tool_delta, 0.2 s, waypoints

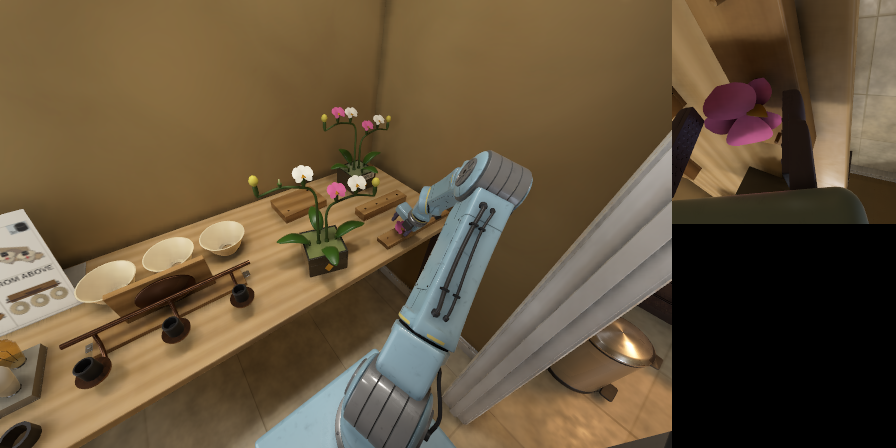R 257 651 694, -20 94 28, 53 34 -77, 61. Camera 695, 0 66 75, 100 0 0

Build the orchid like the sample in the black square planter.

R500500500500500500481
